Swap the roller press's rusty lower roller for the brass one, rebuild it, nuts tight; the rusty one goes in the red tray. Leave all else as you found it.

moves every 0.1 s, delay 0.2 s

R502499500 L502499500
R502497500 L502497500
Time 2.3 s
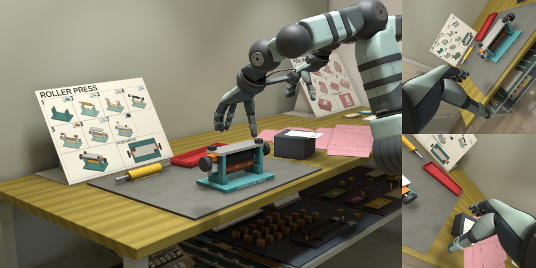C512 R575565676500600500439500579081t513490603i518589604m503590605r489590602e658513633 L521566564499600500561500421081t513510603i518411604m503411605r489410602e591505563

R501491500e499492500 L501491500e499492501
R501483499e499483501 L501482500e498483501
R502476499e499478501 L502476499e499478500
R502473500e499479499 L502472499e501478498
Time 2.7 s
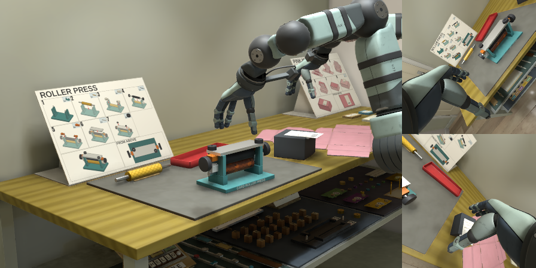C512 R575563676500600500439500579081t513490603i518589604m503590605r489590602e658512632 L521565564500600500561500421081t513510603i518411604m503411605r489410602e592504563

R502473500e498480499 L502473500e501479499
R502478499e499480500 L501478500e499480501
R501480500e499480501 L501480500e499480501
R501480500e499481501 L501480500e499480501
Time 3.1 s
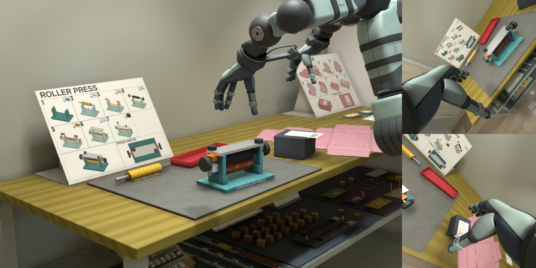C512 R576551676500600500439500579081t513490603i518589604m503590605r489590602e658502632 L521552564500600500561500421081t513510603i518411604m503411605r489410602e592494563

R502481500e499481501 L502481500e499480501
R502485500e499481502 L502485500e497481503
Re499489502 L502492500e497489503
hold
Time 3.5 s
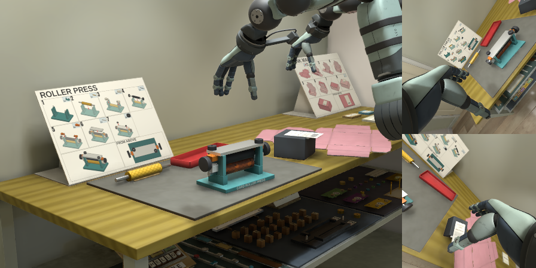C512 R575543676500600500439500579081t513490603i518589604m503590605r489590602e658493632 L521544564500600500561500421081t513510603i518411604m503411605r489410602e592485563

hold
hold
hold
hold
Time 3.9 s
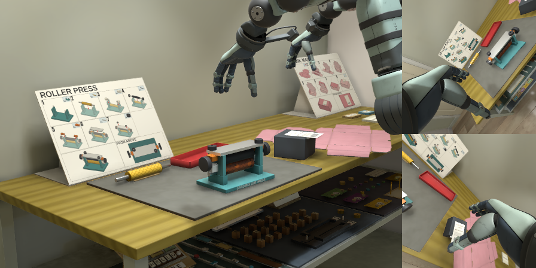C512 R575542676500600500439500579081t513490603i518589604m503590605r489590602e658490633 L521544565500600500561500421081t513510603i518411604m503411605r489410602e591483563

B504506504
B511517511
B518529519
B524540526
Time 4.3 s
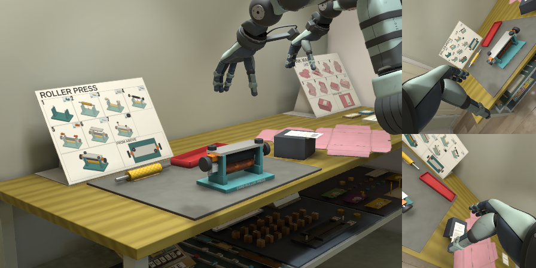C512 R574542675499600500438500579081t513490603i518589604m503590605r489590602e657490632 L520543563499600500562501421081t513510603i518411604m503411605r489410602e590483563

B529548531
B531551534
B530549533
R505497499 B527544529
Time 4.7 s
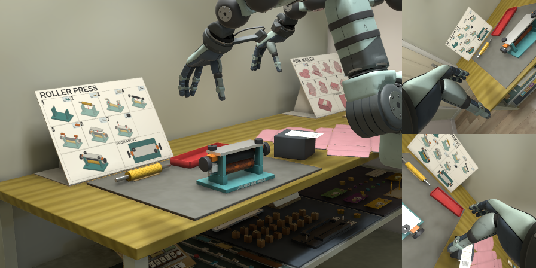C512 R543542665500600500432500573081t513490603i518589604m503590605r489590602e633491629 L498544549500600500568500427081t513510603i518411604m503411605r489410602e572483555

B522536524
B516525517
B508513509
hold
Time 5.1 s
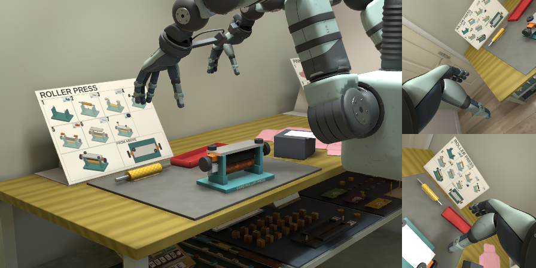C512 R513542651501600500426500567081t513490603i518589604m503590605r489590602e606490624 L479544532500600500574500433081t513510603i518411604m503411605r489410602e551482545

hold
hold
hold
hold
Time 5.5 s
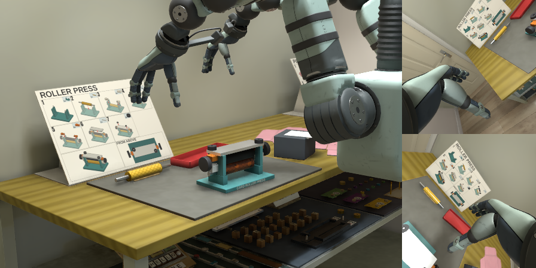C512 R512541650500600500426500567081t513490603i518589604m503590605r489590602e601490623 L479543531499600500574501433081t513510603i518411604m503411605r489410602e548482543

hold
hold
hold
hold
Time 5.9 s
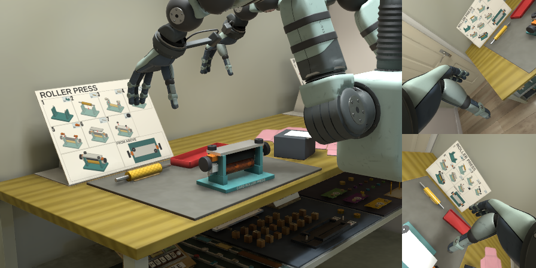C512 R511542650500600500426500567081t513490603i518589604m503590605r489590602e600490622 L477544530500600500574500433081t513510603i518411604m503411605r489410602e547483542

hold
hold
Li501500500r500509501
Lm501500500r500536496
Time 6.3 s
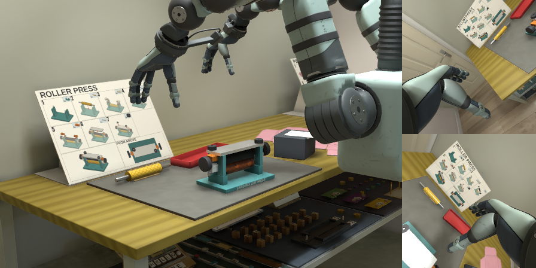C512 R511542650500600500426500567081t513490603i518589604m503590605r489590602e600490622 L478543531499600500574500433081t513510603i518411604m503411605r489410602e547483542

Li502500500m502500500r502553473
Lr502543457
Lr502519463
hold
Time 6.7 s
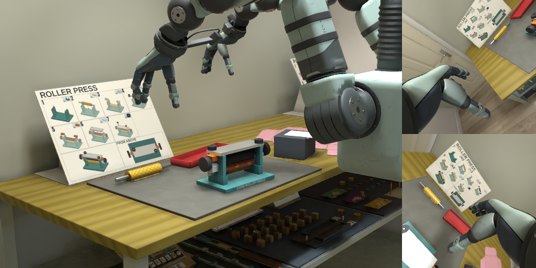C512 R511542650500600500426500567081t513490603i518589604m503590605r489590602e600490622 L478543531500600500574500433081t513510603i519411604m505411605r490458587e547483542

Lr500501494
Lr500500496
hold
Ri501500500r500491501 Lr500499498
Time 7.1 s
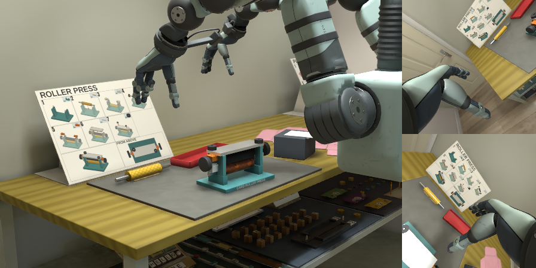C512 R511542650500600500426500567081t513490603i518589604m503590605r489590602e600490622 L478543531500600500574500433081t513511603i520411604m505411605r491467558e547483542

Rm501500500r500464495
Ri502500500m502500500r502447473
Rr502458456
Rr502482464
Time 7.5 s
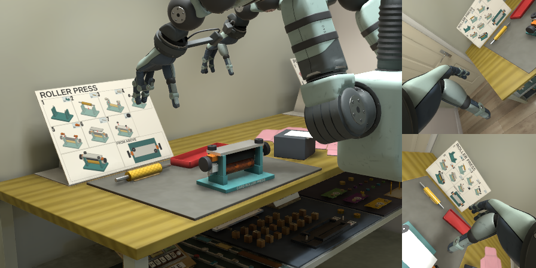C512 R511542650500600500426500567081t513490603i519589604m504590605r489564601e600490622 L478543531500600500574500433081t513511603i520411604m505411605r491466556e547483542

Rr501497482
Rr500499494
Ri500499501r500500495 Li500501501
R503501500500501500500t500503501i500494501m500496500 L503500504500501500500t500496501i500506501m500504500
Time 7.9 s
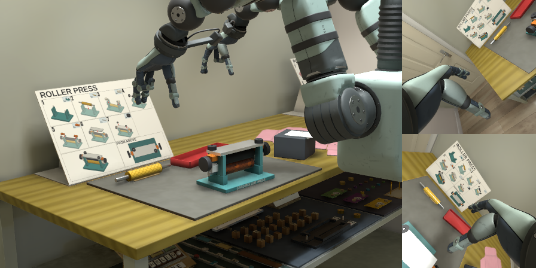C512 R511542650500600500426500567081t513489603i520589604m505590605r492534559e600490622 L478543531500600500574500433081t513511603i520411604m505411605r491466556e547483542

R504503500500502500500t500507501i500490501m500493500 L504502509500503500500t500493501i500510501m500507500
R507506500500504500500t500510501i500490500m500490500 L507506519500507500500t500491501i500510500m500510500
R511509499500506500500t500511500i500493499m500489500 L511510531500511500500t500490500i500507499m500511500e506500509
R514513498500508500500t500511500i500494499m500489500 L514512540500514500500t500489500i500506499m500511500e509500511
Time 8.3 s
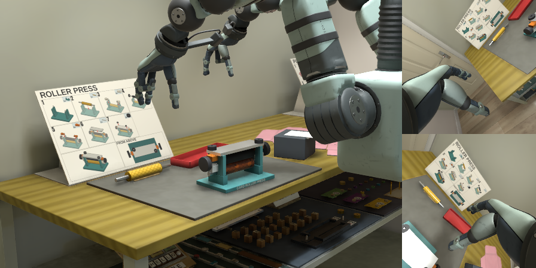C512 R512543650500600500427500568075t513494604i520580607m505584605r491534555e600490622 L479544533500600500572500431075t513505604i520420607m505416605r491466556e547483543

R517515499500510501500t500511500i500492500m500489500 L516513545500517501500t500489500i500508500m500511500
R517516499500511500500t500511500i500490500m500489500 L516515547500517500500t500489500i500510500m500511500e505503513
R517517498500511500500t500505500i500495500m500495500 L515516548500517500500t500493500i500503500m500503500e505503511
R516517497500511500500t500504500i500496500m500495500 L515515548500517500500t501476496i499511499m500510498r500500498e503504512
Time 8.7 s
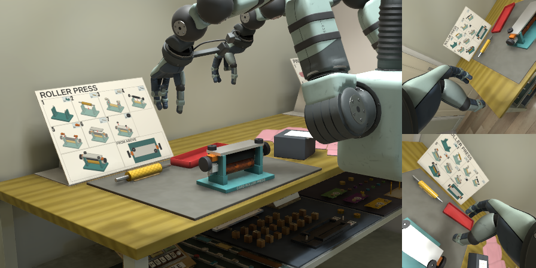C512 R518549649500600500437500577050t513508605i520570605m505570605r491534555e603489622 L484550551499600500555500417050t513492605i520430605m505430605r491466556e550483549

R517517498500512500500t500499500i500499500m500499500 L516515547500518500500t500499500i500502500m500502500r501500500e501503509
R517517498500512500500t501513498i500493499m500493498r500500499 L516515548501518500500t500501500e499504510
R517517498500511500500t500501500i500498500m500499500r500500501 L516514547501517500500t499508501i501498500m500499501r500500501e497505509
R517517498500511500500t500504500i500497500m500498500r500500501 L516515547500517500500e495505510
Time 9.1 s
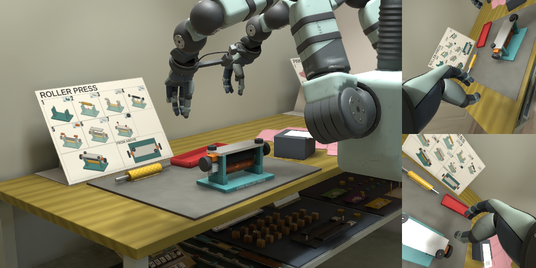C512 R524557648500600500451500587040t513512605i520565605m505565605r491534555e603489622 L490557572500600499531500405030t513480604i519437605m505437605r492466555e552484553

R517516498500511500500t499497501i500502501m500502501 L515515547500517500500
R517517498500511500500i500501500 L515515548501517500500e490509513
R516517498500511500500 L515515547501517500500e488509511
R516517498500511500500t500499500 L515515547500517500500e487512514
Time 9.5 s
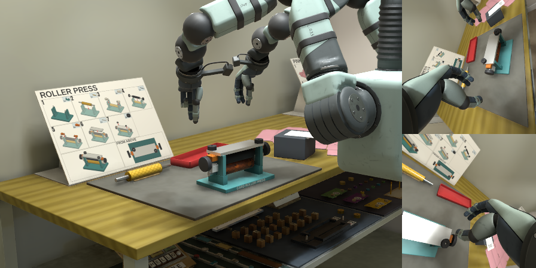C512 R531564647500600500466500594034t513516605i520563606m505563605r491534556e602489622 L496564593500600499506499400036t512485604i520436605m505436605r492466556e551487558

R517517498500511500500 L515515547500517500500e486515517
R516517498500511500500 L515515546501516501500e483515513
R513516498500510500500 L515514544501516500500e482516513
R510516498500509499500 L512515536500516500500
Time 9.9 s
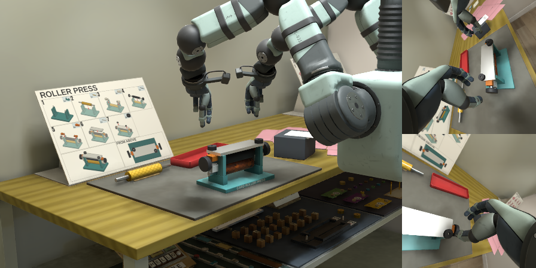C512 R538572647499600500482500598036t512515605i520563605m505564605r491534556e601490622 L502571613500600499480499402036t512485604i520436605m505436605r492466556e546492564

R507516499500509499500 L508517525500516500500
R504513499500507500500 L505516514501514500500
R502509499500505500500 L503512505501511500500
R502504499 L502507500500510501500
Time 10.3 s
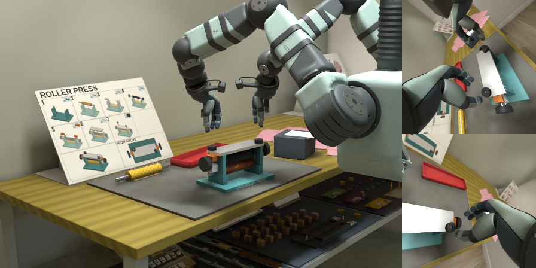C512 R541579646500600500496500600036t512515605i520563605m505564605r491534556e597493622 L507578628500600499457499410036t512485604i520436605m505436605r492466556e538499570

R502501499 L502503499500512501500
L502501500500515500500
R501501500 L501501500500519499500e474516494
R500501500 L501501500500523499500
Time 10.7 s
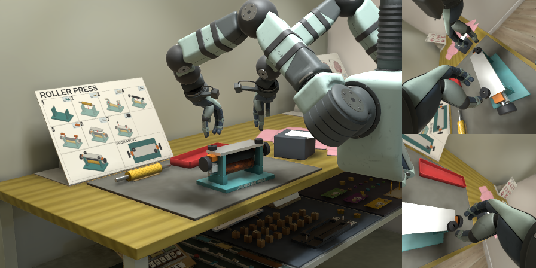C512 R541581646500600500499500600036t512515605i520563605m505564605r491534556e595494622 L507581628499600500442500418036t512485604i520436605m505436605r492466556e533504572

R500501500 L500501499500524500500e470522492
L501501499500523500500e472523491
R502500499 L502500499500523500500e474527493
R502500499 L503501499500523500500
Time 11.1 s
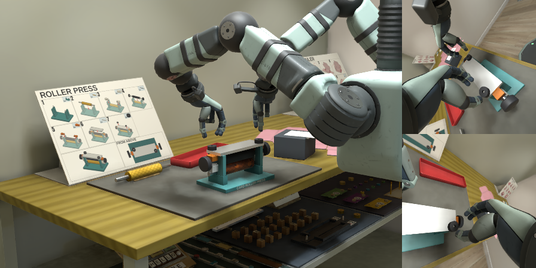C512 R541582646500600500499500600036t512515605i520563605m505564605r491534556e595494622 L507582629500600500418500442036t512485604i520436605m505436605r492466556e522511569

R501501500 L502501500500523500500
R501501500 L501501499500520500500
R501501500 L500500498500511500500
hold
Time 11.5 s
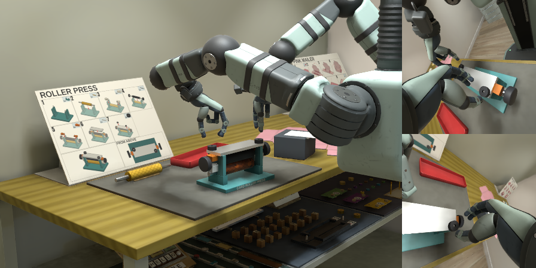C512 R541582646500600500499500600036t512515605i520563605m505564605r491534556e594494622 L507582629500600500404500473036t512485604i520436605m505436605r492466556e512524568

hold
hold
hold
hold
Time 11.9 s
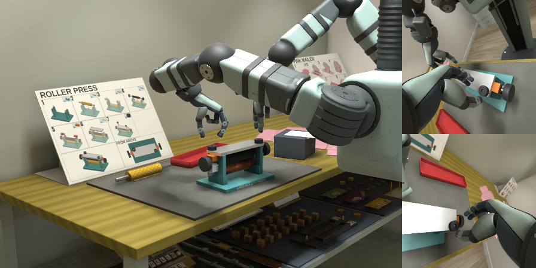C512 R541582646500600500499500600036t512515605i520563605m505564605r491534556e594494622 L507582628500600500402500479036t512485604i520436605m505436605r492466556e510528568

hold
hold
R503499499 L504499499
hold
R502499500
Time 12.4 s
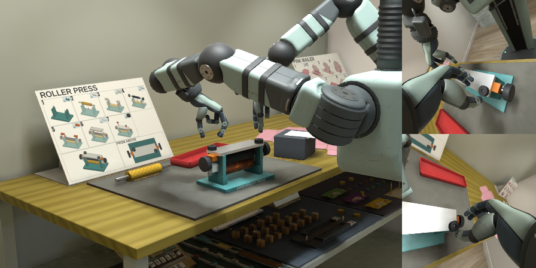C512 R541582646500600500499500600036t512515605i520563605m505564605r491534556e594494622 L507582628500600500402500479036t512485604i520436605m505436605r492466556e511529568

hold
L502500499
hold
Le501493497
Le502487494
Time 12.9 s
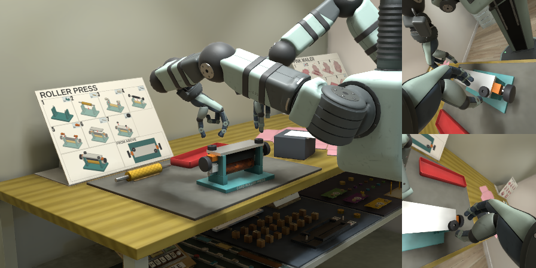C512 R542582646500600500499500600036t512515605i520563605m505564605r491534556e594494622 L507582628500600500402500479036t512485604i520436605m505436605r492466556e511528568

Le502487494
Le501489494
Le501491494
Le500494495
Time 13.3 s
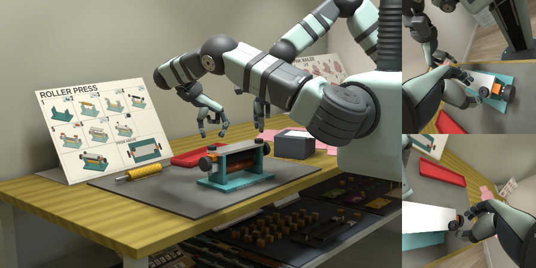C512 R542582646500600500499500600036t512515605i520563605m505564605r491534556e595494622 L507582628500600500402500479036t512485604i520436605m505436605r492466556e512523566

Le500495496
L502499499
Le500496496
hold
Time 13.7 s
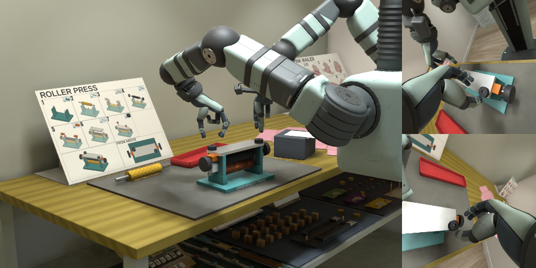C512 R541582646500600500499500600036t512515605i520563605m505564605r491534556e595494622 L507582628500600500402500479036t512485604i520436605m505436605r492466556e512519563

L501499499500503500500
L501500499500507500500
R500500500500500501500 L501500500500509500500
L501500500500510500500e501507508
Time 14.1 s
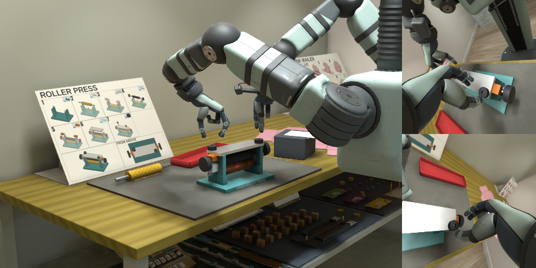C512 R542582646500600500499500600036t512515605i520563605m505564605r491534556e595494622 L507582628500600500402500480036t512485604i520436605m505436605r492466556e512517562

L501500499500514500500
R502500499 L501500499500519500500
R501501500 L502501500500520500500
L501500500500516501500
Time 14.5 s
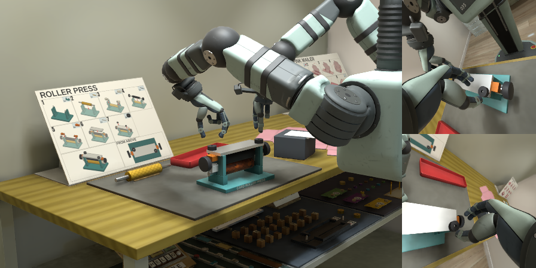C512 R541582646500600500499500600036t512515605i520563605m505564605r491534556e594494623 L507582628500600500400500496036t512485604i520436605m505436605r492466556e513520565

L501500499500509501500
hold
hold
L501499499500500500500
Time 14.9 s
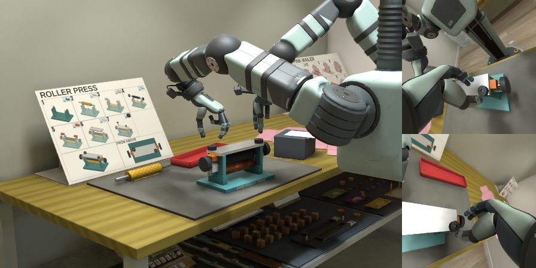C512 R541583646500600500499500600036t512515605i520563605m505564605r491534556e594495623 L507583628500600500402500520036t512485604i520436605m505436605r492466556e515524570

hold
hold
R501504498 L501504499
R500509497 L501508498
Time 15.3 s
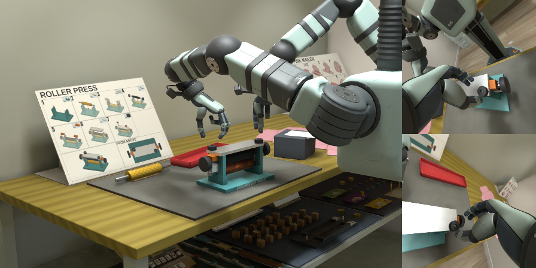C512 R541583646500600500499500600036t512515605i520563605m505564605r491534556e594495623 L507583628500600500402500520036t512485604i520436605m505436605r492466556e515524571

R500513497 L500511498
R500514498 L500512499
R501513499 L501512499
R501511500t500503500i500498500m500498500 L502510499t500498500i500501500m500502500
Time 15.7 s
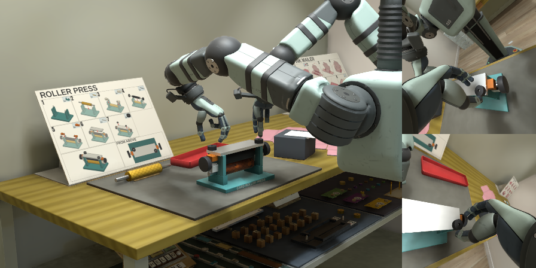C512 R541586645500600500499500600036t512515605i520563605m505564605r491534556e592496623 L507586628500600500402500520036t512485604i520436605m505436605r492466556e514525571

Rt500506500i500495500m500495500 Lt500495500i500505500m500506500
Rt500509500i500492500m500491500 Lt500492500i500508500m500509500
Rt500506500i500495500m500495500 L501499499t500490500i500510500m500505500
Rt500505500i500495500m500495500 Lt500496500i500505500m500506500
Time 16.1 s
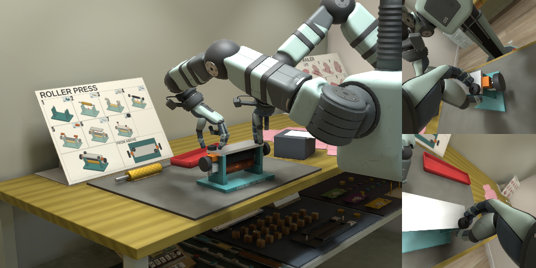C512 R541591645500600500499500600031t513517605i520561605m505562605r491534556e590498623 L507590628500600500402500520032t512483604i520438605m505439605r492466556e514527572

Rt500504499i500497499m500497499 Li499500500m500502500
R501500499t501514495i499493498m500493497r500500498 Lt501492498i499505499m500505498r500500499
Rt503524491i498488496m500488495 Lt502481494i499510497m500509496r500500497
Rt503526489i498486495m499487494r500500497 Lt502481493m500510495
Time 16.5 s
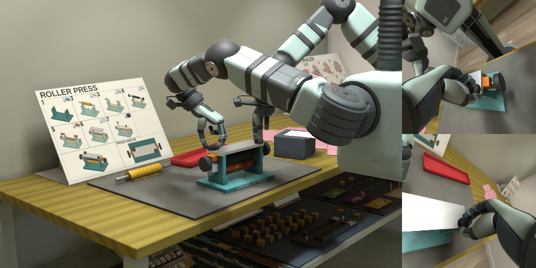C512 R541591645500600500499500600020t513523605i520556605m505556606r491534556e590498623 L507590628500600500402500520021t512477605i520444606m505445606r492466556e514527572

Rt503518494i499490497m499491496 Lt502483494m499509496
Rt503516494r500500498 Lt502482494i498511497m499510496r500500498
Rm500492497r500500498 Lr500500498
Rt503517494r500500498 Lr500500498
hold
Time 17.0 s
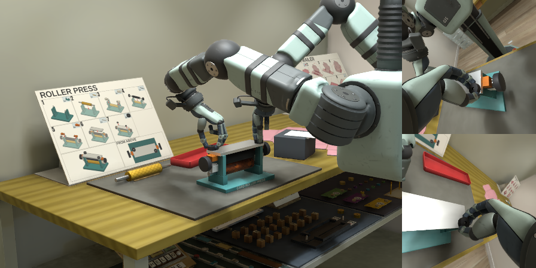C512 R541591645500600500499500600018t512525604i520555605m504555605r491534552e590498623 L507590628500600500402500520017t512475604i520445605m505446605r492466552e514527572

Rr500500498 L500498499r500500498
hold
Lt503481493i498512496m500510496r500499498
Rr500501498 Lt503478492i498513496m500512496r500499498
Lt504476490i498515495m500513494
R501499499500497500500 L500499499500497500500t504474490m500514494r500499499
R501499499500492500500 L500499498500491500500
R501499499500487500500r500501499 L500499498500486500500r500499499
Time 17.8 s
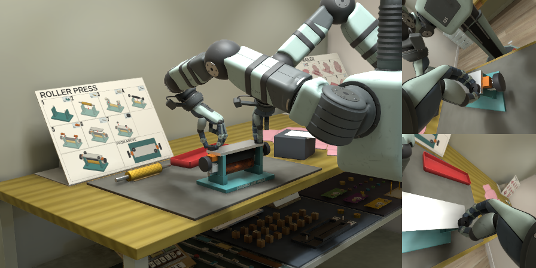C512 R541591645500600500499500600018t512525604i520555605m505555605r491535548e590498623 L506590628500600500402500520017t512475604i520445605m505446605r492465548e514527572

R501499499500483500500 L500499498500483501500t504476490
R501499499500478500500 L501499498500478501500t505478491i498513495m498513494
R501499499500471500500 L501499498500471500500t505480493i498512496m498512495
R501499499500462500500 L501499498500462500500t505481493i498511496m499511495
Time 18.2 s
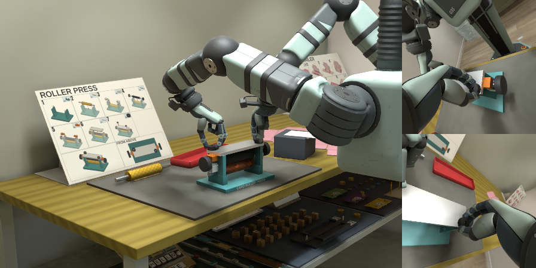C512 R541591645500600500481500598018t513525604i520556605m505555605r491536547e593496626 L506590628500600500400500502017t511475604i521445605m506446606r492464547e513524568

R501498499500453500500 L501499499500452501500t505480492
R501498499500448500500 L501499498500447501500t504479492i497512496e498475463
R501499499500447501500e539504539 L501499498500446500500t504477491i497513496m500511495
R501499499500446501500e534507532 L502499498500446500500t504474489i497514495m500512494
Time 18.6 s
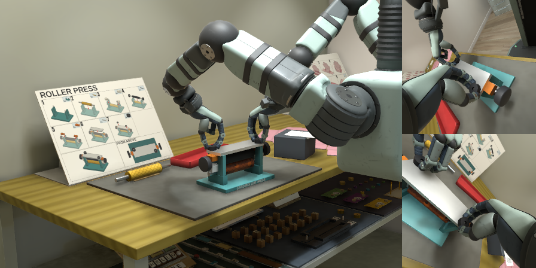C512 R541591646500600500432500574018t513525604i520556605m504555605r491536547e605493636 L506590628500600500414500450017t512475604i521446605m505447605r492464547e511514557

R500498498500447500500t501517494 L502499498500447501500
R500498498500446500500t501518494 L502499499500447501500i498515495m499513494
R500498499500444501500i498490497 L502499499500446500500
R500498498500444501500 L502499499500445500500
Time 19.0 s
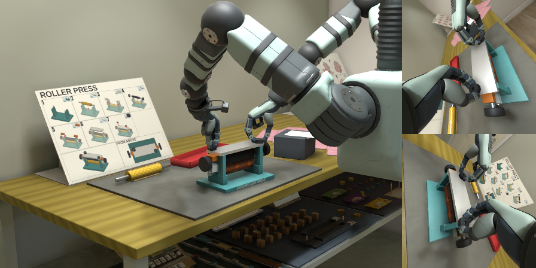C512 R541591646500600500400500505018t513525604i520555605m504555605r491536547e619496652 L506590627500600500476500403017t512475604i520445605m505446605r492464547e513505544

R500498498501445500500t502520493i499489497m501492497 L502499499499445501500
R500498498501445500500t502523491i499488496m500491496 L502499499499445501500
R500498498500443500500t502525490i499486496m500489496 L501498500500444501500
R500498498500447500500 L501498500500447501500
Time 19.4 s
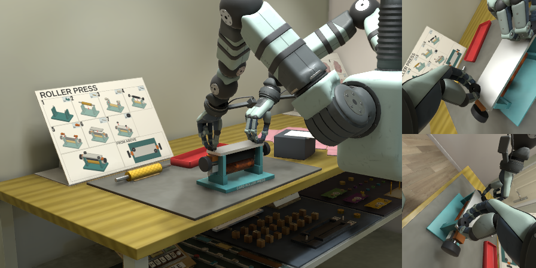C512 R541591646500600500428500430018t513525604i519555605m505554605r491536547e617504659 L507590627500600499554499416016t512475604i520445605m504447605r492464547e524497551

R501498498500455500500t502526489i498485495m500488495 L501498500500454501500e525513539
R501498498500468500500t502525490i497486495m500489495 L501498500501466501500t505475490i498514495m500511495
R501498498500484499500t501519494i498489497m500492497 L501498500501483501500
Lt505476491i498512496m501510496
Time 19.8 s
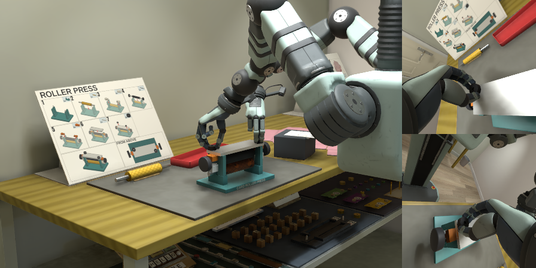C512 R541591646499600500497500400017t513525604i521555605m505554605r491536547e602510656 L507590627500600500597500476016t512476604i520446605m504447605r492464547e538498569

Rt502521493 Lt505477491
Rt502523492i498488496m500491496 Lt505477492m500509496
R501499499t502524491 L501499499t504478492i498512496
hold
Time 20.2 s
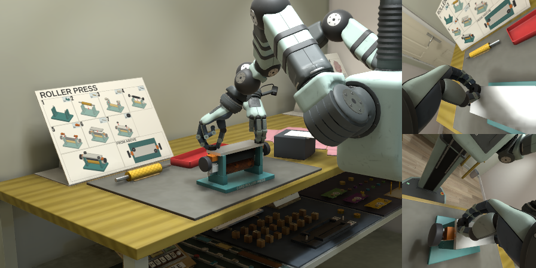C512 R541591646500600500511500401017t513524604i520554605m505554605r491536547e598512654 L507590627500600500600500490017t512476604i520446605m505447605r492464547e540500572

Rm499490496
hold
Rt502517494i498491497m499493497 Lt503484495i499509497m500507497
Rt501505499i500497499m500498499 Lt501495499i500503499m500502499
Rt500499500i500501500m501500500 L501498500t500501500i500499500m500499500
Rm501501500
R501499499500505501500t500500499i500501500 L501499500500505500500i500499500m500499500
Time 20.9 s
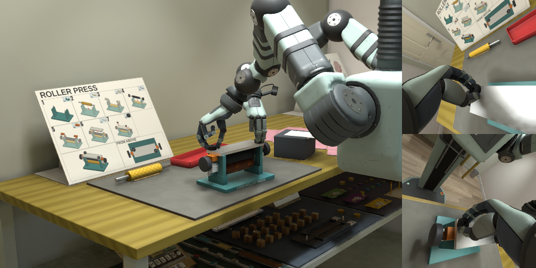C512 R541591646500600500511500401018t512524604i520555605m505554605r491536547e598512654 L507590627500600500600500490018t512476604i520445605m505447605r492464547e540500572

R501498499500523501500t500500499i500501500m500501500 L501499499499523499500t500500499i500499500
R502497499500542500500t500497500i500503500m500503500 L501498499499542499500t500503500i500497500m500497500
R502497498500552500500t500495500i500505499m500506499r500499503 L501498498500552499500t501505500i500495500m500494500r500501503
R501498498500554500500m500506499r500499504 L501499497501554499500i500496500m500494499r500502505
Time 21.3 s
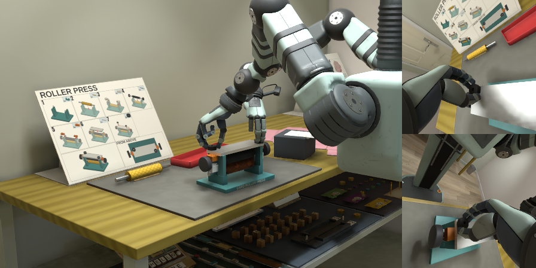C512 R541591646499600500496500400022t512522604i520557606m506556606r491536547e602510656 L507590628500600499597500476022t512478604i520444605m505445605r492464547e539498569

R500499498500554500500t500498500i500502500m499502500r500499504 L500499498501555499500t500502500i500498500m501497500r500502506
R499499499500555500500r500499505 L499500499500555499500r500501505
R500500499500555500500r500499504e514485491 L499500499500555499500r500500504
R501500500500555500500m500499500r500499504 L500500499501556499500m500501500
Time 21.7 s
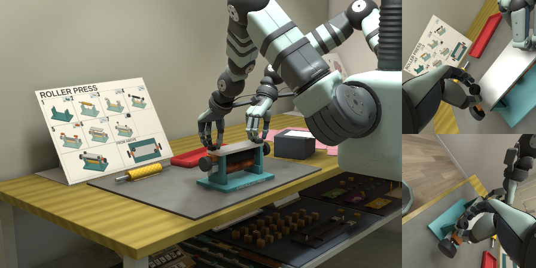C512 R541590646500600500426500433032t512517604i520561605m506562605r491535550e617503659 L507589627500600499551499414031t513483604i520439605m505439605r492466551e524497550

R501499500500555500500r500500502 L500500499501555500500
R500499499500554501500e476484467 L499500499501554500500
R499500499500553501500e469494473 L500499499501553500500
R499500499500553500500t500501500i500498500m500499500e461498468 L500500499500553500500t500499500i500502500m500502500
